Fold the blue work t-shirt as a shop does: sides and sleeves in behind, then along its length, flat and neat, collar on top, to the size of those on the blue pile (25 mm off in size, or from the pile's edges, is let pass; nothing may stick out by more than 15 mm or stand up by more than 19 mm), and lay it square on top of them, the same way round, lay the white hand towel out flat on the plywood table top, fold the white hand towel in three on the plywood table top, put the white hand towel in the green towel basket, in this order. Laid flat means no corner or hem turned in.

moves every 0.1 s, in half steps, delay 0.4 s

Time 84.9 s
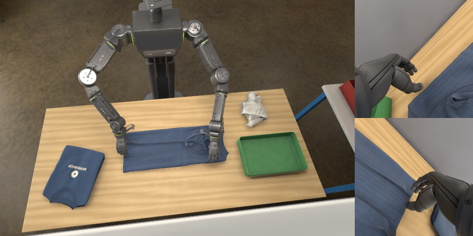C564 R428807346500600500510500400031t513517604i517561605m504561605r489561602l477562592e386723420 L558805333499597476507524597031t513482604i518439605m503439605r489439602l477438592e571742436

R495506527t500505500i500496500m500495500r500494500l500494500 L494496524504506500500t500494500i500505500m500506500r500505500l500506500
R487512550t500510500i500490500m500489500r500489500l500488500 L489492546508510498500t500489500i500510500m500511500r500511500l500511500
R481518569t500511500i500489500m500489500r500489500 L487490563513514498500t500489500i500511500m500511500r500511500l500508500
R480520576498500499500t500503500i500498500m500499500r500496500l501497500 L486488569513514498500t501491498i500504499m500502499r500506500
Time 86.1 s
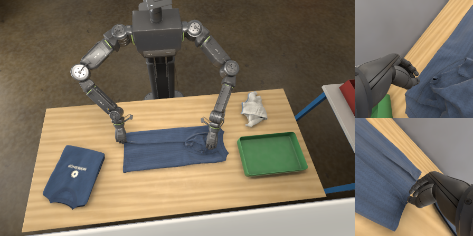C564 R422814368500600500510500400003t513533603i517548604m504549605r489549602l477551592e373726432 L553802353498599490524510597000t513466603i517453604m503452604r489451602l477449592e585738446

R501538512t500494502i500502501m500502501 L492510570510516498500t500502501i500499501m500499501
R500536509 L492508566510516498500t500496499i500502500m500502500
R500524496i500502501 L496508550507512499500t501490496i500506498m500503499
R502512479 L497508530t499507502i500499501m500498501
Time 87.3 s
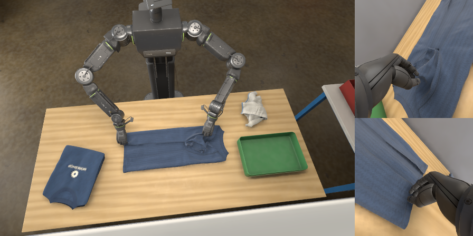C564 R422824364500600500510500400005t513531604i518548605m504548605r489549602l477551592e378733429 L552806373500600500539500592006t512470604i518451605m503451605r489451602l477449592e594735456

R505498460 L502508508500502500500
R506494463 L501508507500502500500
R518476475 L500508504
R532454487 L500506504
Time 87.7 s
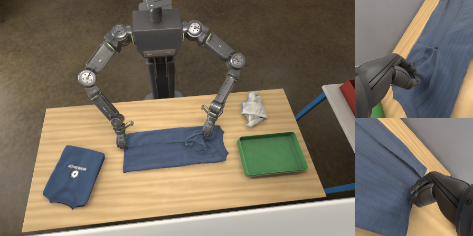C564 R423824357500600500510500400005t513531604i518548605m504548605r489549602l477551592e383732425 L552808374500600500541500591006t512470604i518451605m503451605r489451602l477449592e594735457

R542438497e506464485
R546430499 L500502504
R546428502 L499504502
R544432503 L499504502
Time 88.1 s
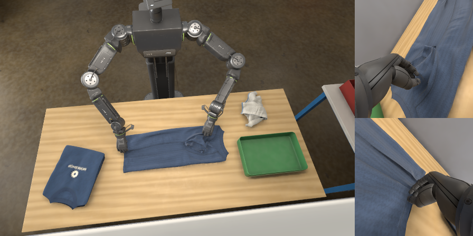C564 R425821351500600500510500400005t513531604i518548605m504548605r489549602l477551592e386731422 L552809375500600500541500591006t512470604i518451605m503451605r489451602l477449592e594736457

R532452503
hold
hold
hold
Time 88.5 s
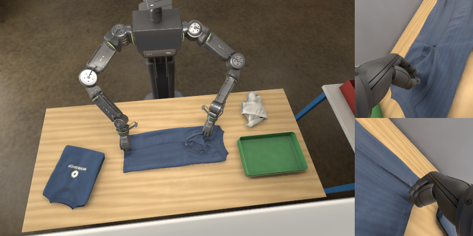C564 R433810351500600500510500400005t513531604i518548605m504548605r489549602l477551592e386724420 L553810375500600500541500591006t512470604i518451605m503451605r489451602l477449592e594736457

hold
hold
hold
R499498502 L500500500
hold
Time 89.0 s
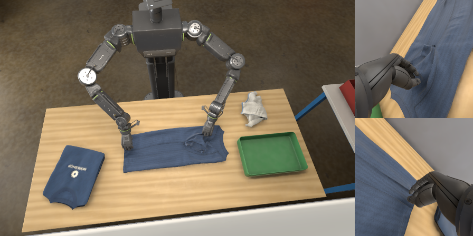C564 R435807351500600500510500400005t513531604i518548605m504548605r489549602l477551592e386723420 L552810375500600500541500591006t512470604i518451605m503451605r489451602l477449592e594736457

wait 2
R489512517 L489506487
R478524529 L481514472
R468536539 L474520459
R462538541 L474522455
R461540543e474514523 L474522455
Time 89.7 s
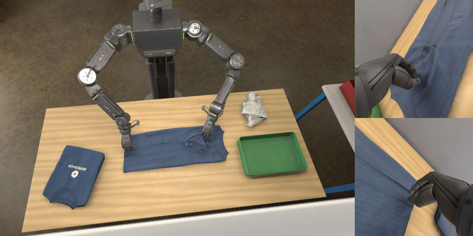C564 R435807352500600500510500400005t513531604i518548605m504548605r489549602l477551592e386723420 L552811374500600500541500591006t512470604i518451605m503451605r489451602l477449592e593737456

R464538542 L475522457
R475536534 L481522467
R487532520 L487522477
R496530512 L492524485
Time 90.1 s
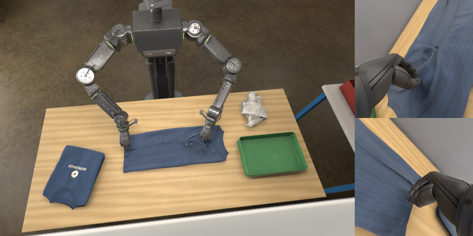C564 R429813358500600500510500400005t513531604i518548605m504548605r489549602l477551592e381726424 L548815367500600500542500591006t512470604i518451605m503451605r489451602l477449592e587740450

R501528507 L495524488
R501530507 L492524489
R498528508 L492522489
R499520511 L491514484
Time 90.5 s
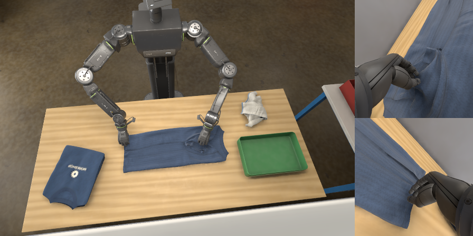C564 R426819362500600500510500400005t513531604i518548605m504548605r489549602l477551592e379729426 L546819362500600500541500591006t512470604i518451605m503451605r489451602l477449592e581743445

R500510513 L489506478
R499502515 L488500476
R498500517 L487498473
R498498517 L487498473
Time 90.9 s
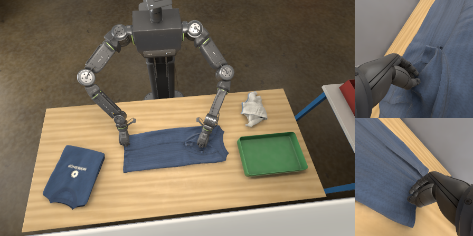C564 R426824363500600500510500400005t513531604i518548605m504548605r489549602l477551592e380732427 L544823359500600500541500591006t512470604i518451605m503451605r489451602l477449592e577745443

R498498517 L485498472
R498498517 L487498473
R500498518 L487498473
R500498518 L487498473
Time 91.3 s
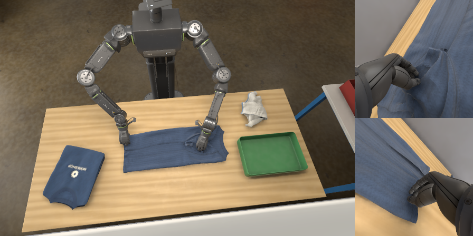C564 R426825366500600500510500400005t513531604i518548605m504548605r489549602l477551592e379733428 L542823354500600500541500591006t512470604i518451605m503451605r489451602l477449592e572746439

R500498518 L485498474
R498500517 L486498475
R499496515 L485494476
R501478512e493484501 L486478484
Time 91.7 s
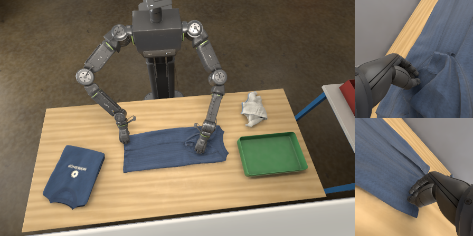C564 R426824368500600500510500400005t513531604i518548605m504548605r489549602l477551592e378733429 L540823349500600500541500591006t512470604i518451605m503451605r489451602l477449592e566747436

R504458509e489470499 L485460494
R517444507 L486454522500506500500e548468507
R533438506 L484460551500514500500
R546438506 L485464571500518500500
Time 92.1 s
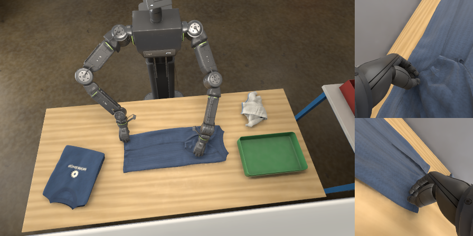C564 R425824370500600500510500400005t513531604i518548605m504548605r489549602l477551592e376733430 L538822345500600500541500591006t512470604i518451605m503451605r489451602l477449592e559747432

R552438505 L484468577500520500500
R554440506 L483468579502520501500
R549442506 L483470575502520501500
R536460505 L489480555
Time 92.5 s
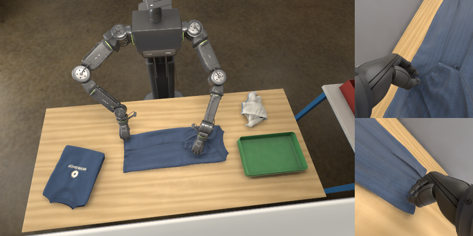C564 R431813371500600500510500400005t513531604i518548605m504548605r489549602l477551592e375727430 L535815351501600500548500588006t512470604i518451605m503451605r489451602l477449592e569742435

R518478505
L497496514
hold
hold
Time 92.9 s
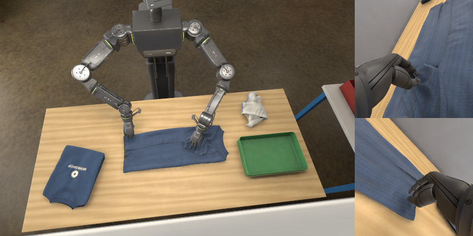C564 R438805371500600500510500400005t513531604i518548605m504548605r489549602l477551592e377724427 L532811361501600500556500583006t512470604i518451605m503451605r489451602l477449592e579739441

hold
B500502499
B501507496
B502515491
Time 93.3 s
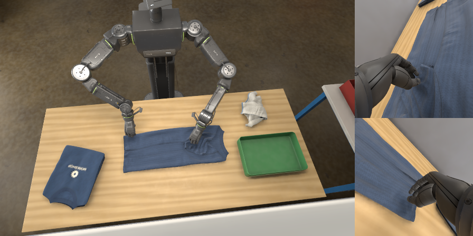C564 R438804372500600500510500400005t513531604i518548605m504548605r489549602l477551592e377724427 L532810363501600500556500583006t512470604i518451605m503451605r489451602l477449592e580739442

B503523485
L506500501 B503531481
B504538477
B506545473
B507551468
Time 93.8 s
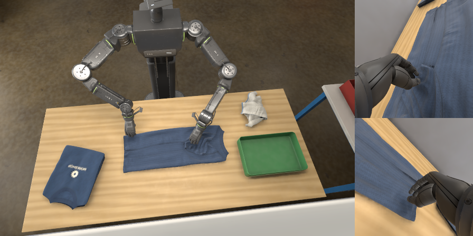C564 R440804372501600500507500400005t513531604i518548605m504548605r489549602l477551592e381724429 L534810361501600500559499581006t512470604i518451605m503451605r489451602l477449592e584739439

B508556465
B508560463
B509564461
B509567459
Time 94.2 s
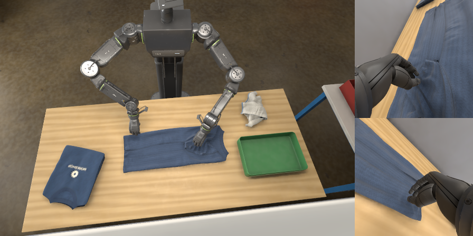C564 R449804375500600500499500400005t513531604i518548605m504548605r489549602l477551592e394724437 L541810356501600500565500576006t512470604i518451605m503451605r489451602l477449592e597739430

B510568458
B510569457
B510569457
B509568458
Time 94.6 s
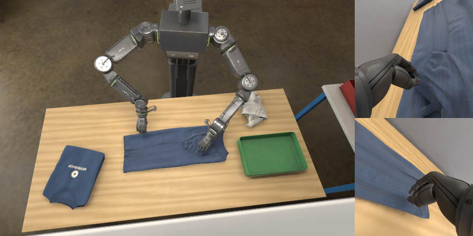C564 R461804378500600500488500401005t513531604i518548605m504548605r489549602l477551592e413724445 L550810348501600500573500568006t512470604i518451605m503451605r489451602l477449592e615739414

B509565460
B509563461
B508559463
B507554466
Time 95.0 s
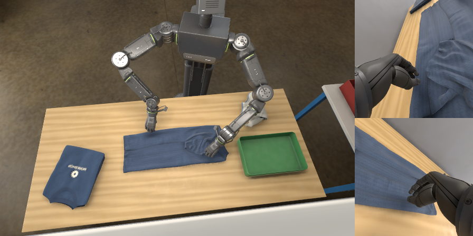C564 R475804378500600500475500403005t513531604i518548605m504548605r489549602l477551592e436724452 L560810338500600500581500558006t512470604i518451605m503451605r489451602l477449592e632739396

B506549470
B506543474
B505536478
B504529482
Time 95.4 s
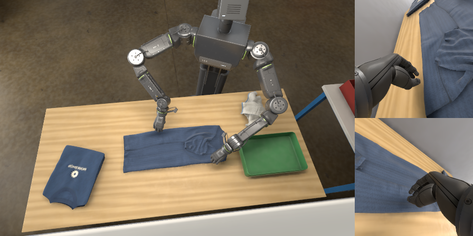C564 R487804378500600500465500406005t513531604i518548605m504548605r489549602l477551592e456724455 L567811328500600500587500549006t512470604i518451605m503451605r489451602l477449592e644739378

B502521487
B501513492
hold
hold
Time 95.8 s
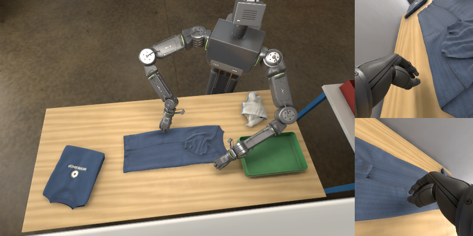C564 R493804377500600500459500409005t513531604i518548605m504548605r489549602l477551592e468724456 L570811322500600500590500543006t512470604i518451605m503451605r489451602l477449592e651739366

hold
hold
hold
hold
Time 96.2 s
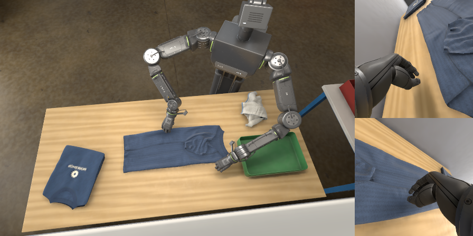C564 R495804376500600500457500410005t513531604i518548605m504548605r489549602l477551592e471724456 L571810320500600500591500541006t512470604i518451605m503451605r489451602l477449592e653739363

hold
hold
hold
R533496506500502500500t500494500i500506500m500506500r500505500l500506500 L504494509500502500500t500506500i500494500m500494500r500494500l500494500
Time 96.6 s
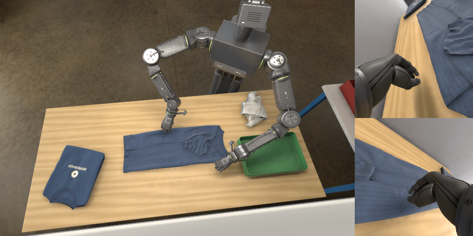C564 R495804377500600500457500410005t513531604i518548605m504548605r489549602l477551592e471724456 L571810320501600500591500541006t512470604i518451605m503451605r489451602l477449592e653739363

R565494510500506500500t500488500i500512500m500511500r500508500l500510500 L509488514500506500500t500512500i500488500m500488500r500492500l500492500
R590492514500508500500t500488500i500511500m500511500r500508500l500510500 L511484517500508500500r500491500l500491500
R596492515500508500500r500508500l500507500 L513484518500508500500r500493500l500493500
R599492514500508500500r500505500e524516451 L512484520500508500500
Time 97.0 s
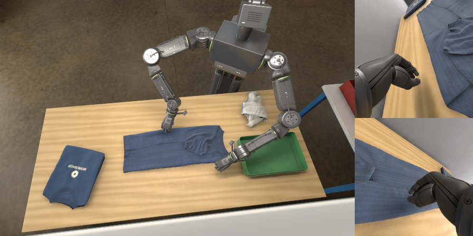C564 R496804377500600500457500410007t513530604i518549605m504550605r489550602l477552592e471724456 L571810321501600500591500541008t512471604i518450605m503450605r489449602l476448592e653739363

R597492513500508500500 L511484522500508500500
R597492513500508500500 L512484520500508500500
R597492513500508500500e538514436 L512484520500508500500
R599490514500508500500e545498424 L512484520500508500500
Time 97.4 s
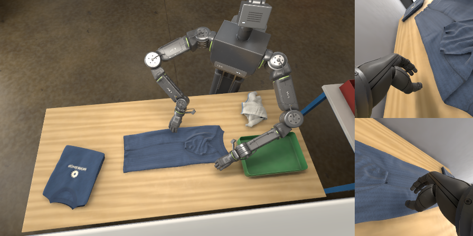C564 R511803379500600500453500412029t513518604i518560605m504560605r489560602l476562592e474728450 L572808323501600500593500537029t512481604i518440605m503439605r489440602l476438592e656738363

R599492514500508500500e556476407 L512484520500508500500
R599492514500508500500e572444389 L512484520502510501500
R596492515500508500500e591420380 L512484520500510500500
R595490514500508500500e609414384 L512484520500510500500
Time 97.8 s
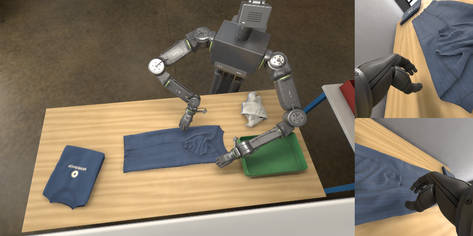C564 R530802381500600500448500415030t513518604i518560605m504561605r489561602l476563592e480730440 L575805327501600500595500532030t512482604i518440605m503439605r489439602l476438592e660736364

R594490516502508501500e621418396 L510484519500508500500
R594490516502510501500e626432413 L510484519500508500500
R594490516502510501500e626448429 L509482521500508500500
R594490516500508500500e624458446 L509484521500508500500
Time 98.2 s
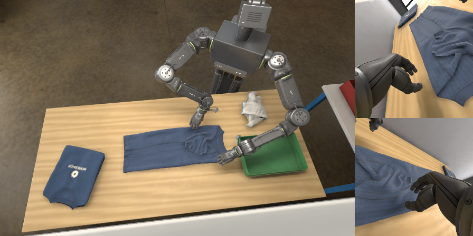C564 R544801383501600499444500417030t513518604i518560605m504561605r489561602l476563592e494719421 L576803329500600500596500527030t512482604i518440605m503439605r489439602l476438592e663735364

R596492515500508500500e620470457 L511484522500508500500
R596492515500508500500e622474467 L511484522500508500500
R592492515500508500500e611482478 L509484521500508500500
R564494511e579486488 L506488514
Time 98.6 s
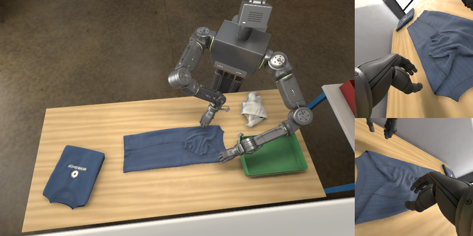C564 R562799385500600500440500420030t513518604i518560605m504561605r489561602l476563592e515709407 L578800333500600500597500522030t512482604i518440605m503439605r489439602l476438592e665733365

R534496509
hold
hold
hold
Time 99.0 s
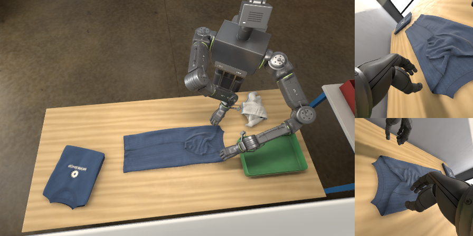C564 R576798387499600500436499423030t513518604i518560605m504561605r489561602l476563592e534706403 L580798335500600500598500519030t512482604i518440605m503439605r489439602l476438592e668732366

hold
R499504502 L501502503
R499516502e497518501 L500514504e498516499
R499534502e497536501 L498534504e498536499
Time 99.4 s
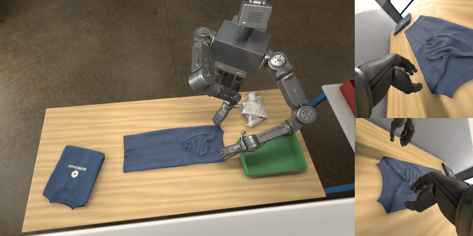C564 R576798387500600500436500423030t513518604i518560605m504561605r489561602l476563592e535705402 L580798335500600500598500518030t512482604i518440605m503439605r489439602l476438592e668732366

R498552504e498554499 L498552504e498554499
R499564502e500564500 L499564502e496562500
R499564502e500564500 L499564502e496560500
R499558502e500558500 L501558503e497556501
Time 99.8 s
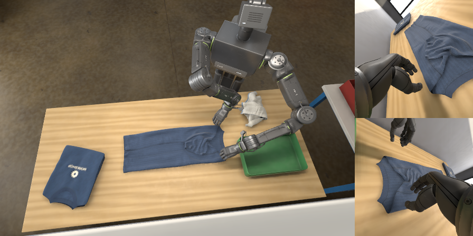C564 R577802387500600500436500423030t513518604i518560605m504561605r489561602l476563592e535708402 L580802335500600500598500518030t512482604i518440605m503439605r489439602l476438592e668734366

R498550504e500552500 L500550504e498552499
R498540504e497544501 L498540504e501550498
R498526504 L498524504e501536498
hold
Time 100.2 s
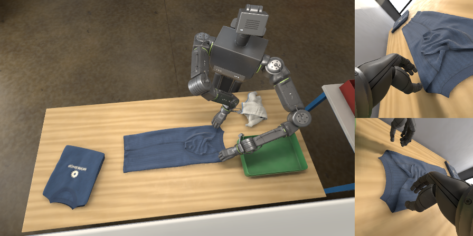C564 R577811387500600500436500423030t513518604i518560605m504561605r489561602l476563592e535718402 L580811335500600500598500518030t512482604i518440605m503439605r489439602l476438592e668744366

hold
R501500503
hold
hold
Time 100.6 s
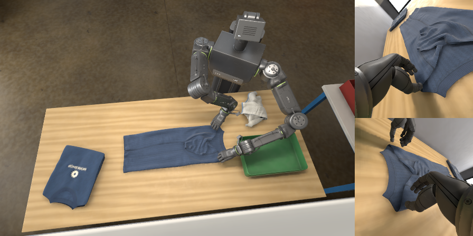C564 R576817387500600500436500423030t513518604i518560605m504561605r489561602l476563592e535724403 L580817335500600500598500518030t512482604i518440605m503439605r489439602l476438592e668750366

hold
R501514503 L502514501500502504500
R501526503497500501500 L503526499499502506500
R503538504 L505538498499500511500
R503538504496500503500 L504540500499500511500
R503534504 L504534500
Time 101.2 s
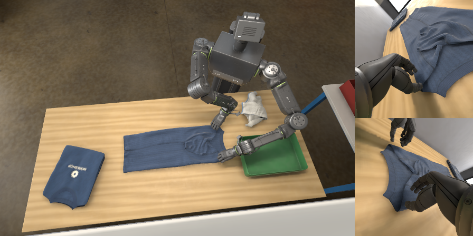C564 R576817387500600500436500423030t513518604i518560605m504561605r489561602l476563592e535724402 L580817335500600500598500518030t512482604i518440605m503439605r489439602l476438592e668751366

R501524503 L501526503
R499518502 L499520502
R499516502 L498516504
hold
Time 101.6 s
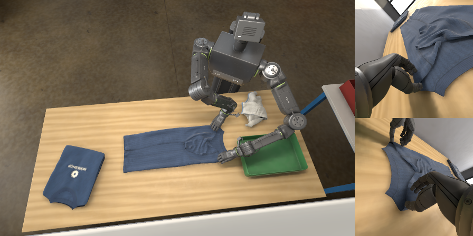C564 R577823387499600499436498423030t513518604i518560605m504561605r489561602l476563592e538730402 L581823335494600500598506518030t512482604i518440605m503439605r489439602l476438592e669754367

hold
Rt499499501
Lt501500501
Lm500500501
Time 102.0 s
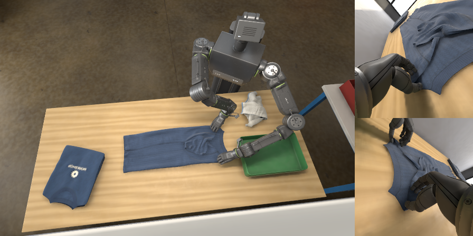C564 R577826387499600498436498423029t513518604i518560605m504560605r489561602l476563592e538732402 L581826335493600499598507518030t512482604i517440605m503440605r489439602l476438592e668756367

hold
Rt499498501
Rt499504500i500495500m500495500r500494500l500495500 L499504502t501494500i500505500m500505500r500505500l501505500
R496506500 L496504503
Rt500505500i500494500m500495500r500494500l501495500 Li500505500m500506500r500505500l500505500
R494504499t500505500i500494500m500495500r500494500l501495500 L495504502t500495500i500505500m500505500r500505500l500505500
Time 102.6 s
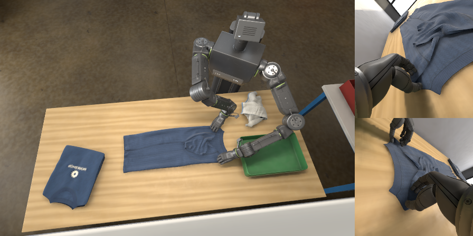C564 R577826387499600498436498423029t513519605i518560605m504561605r489561602l476563592e538732402 L581826335494600499598507518029t512482605i517440605m503440605r489439602l476438592e668756367

R494504499i500494500m500495500r500494500l500495500 Lt500495500i500505500m500505500r500505500l500505500
R495504497t500505500i500494500m500495500r500494500l500495500 L495504502t500494500i500506500m500506500r500505500l500505500
Rt500506500i500493500m500495500r500494500l500495500 Lt500493500i500506500m500506500r500505500l500505500
R495506497t500506500i500493500m500495500r500494500l500495500 L495506502t500492499i500507499m500506499r500505500l500505500
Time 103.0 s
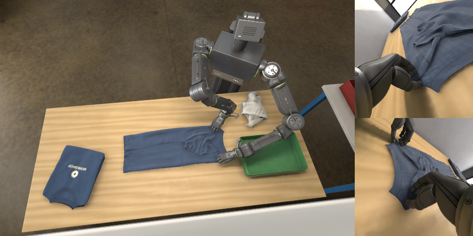C564 R577826387499600498436498423020t513523605i518555606m504556605r489554603l477557592e538732402 L580826335493600499598507518020t513477605i517445606m503445605r489445602l477444592e667756367

Rt500506500i500492499m500495500r500494499l500495500e493508501 Lt500495499i500507500m500506500r500505500l500505500
R496504498t500507499i500491498m500495499r500494499l500494500 L495506502i500507500m500506500r500506500l500505500
Rt500507499i500492498m500495500r500494500l500494500 Li500508499m500506500r500506500l500506500
Rt500507499m500495500l500494500 Li500509497m500501499r500506500l500506500
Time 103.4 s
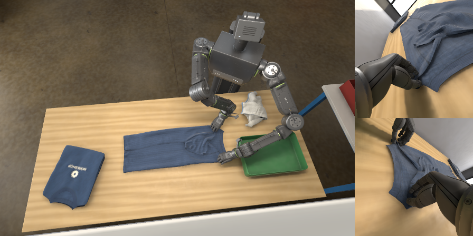C564 R576826386498600498436497423008t513528605i518548607m504550605r489546603l477549592e537732402 L579826334493600499598507518011t512475606i518451606m503451606r489452602l477451592e667756367

R499504502t500506500l501495500 Lt502482494i499510496m501505497r500505500l501505500
Rt500506500i500497499m500501500 Lt504468486i498515493m501508496
Rt500508499m500501500 Lt506459476i498519489m501511494
Rt502518493i498490496m500495498
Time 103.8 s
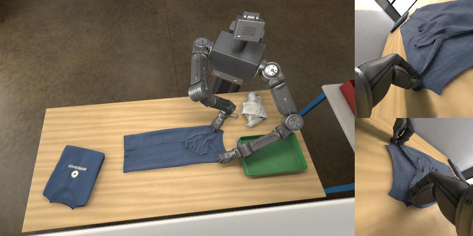C564 R576826385498600498436497423000t513533605i518541605m504545605r489540603l476543592e537732402 L578826334493600499598507518005t512473605i518458605m503455606r489459603l476457592e666756367

Rt504533484i497483491m501489496
Rt507541474i496478487m501486494 Lt506466478
Ri497478487 Li498521489m499511495
Rt508535477
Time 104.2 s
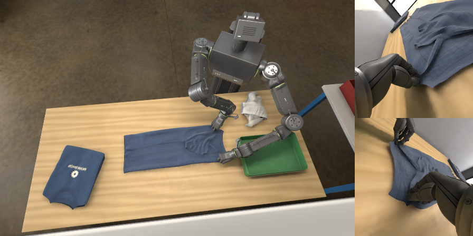C564 R576826386499600498436498423000t511536605i518541605m503544605r489539603l477540592e537733402 L579826334493600499598507518000t513466604i518458605m505456605r489462603l477460592e666756367

hold
Lt505466479i498522488
hold
hold
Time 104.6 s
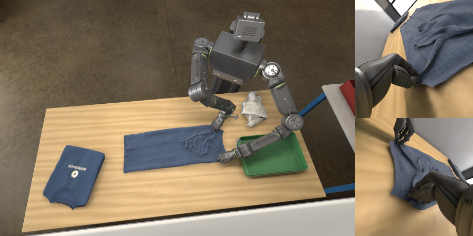C564 R576826385498600498436498423000t511543603i518538604m503542605r489539603l477540592e537733402 L579826334493600499598507518000t513465603i517458606m503457605r489462603l477460592e666756367

R487486502 L490490502499498497500
R477472501501500498500 L481474501500498496500
R469458499 L470458500500496496500
R468452501t507532478 L468450501501496494500
R468450501501500498500 L470448502501494494500
R468450501 L470448502
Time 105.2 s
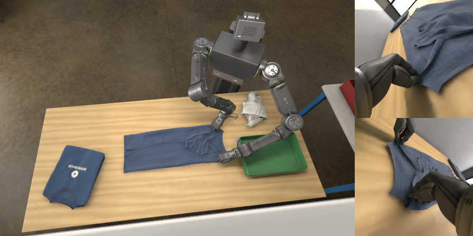C564 R575825385499600498436498423000t511544603i518538604m503542605r489539603l477540592e535731402 L578825334494600499598506518000t513465603i518457606m503457605r489462603l477460592e666756366

R468452501503502499500e452466513 L470450500500496496500e476476485
R470454500t502493501i500504501m501500500r500503500l500503500e457470513 L470454500500496496500
R478468499l500504500e468478510 L479466500
R487482502501500498500t504513493i499493497m501495498e483490507 L487482502
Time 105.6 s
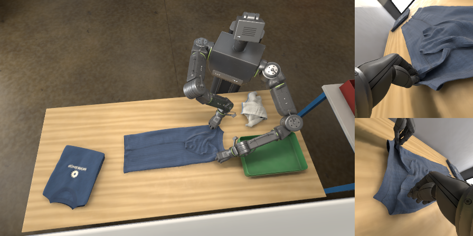C564 R569816385500600499436499423000t511544603i518538604m503542605r489539603l477540592e528724404 L572816334498600500598502521000t513465603i518457606m503457605r489462603l477460592e663753364

R496494503t506528483i498484492m501490495
Rt504522488i498488495m500492496
Rt501499500i500501500m500498499
Rt501498500
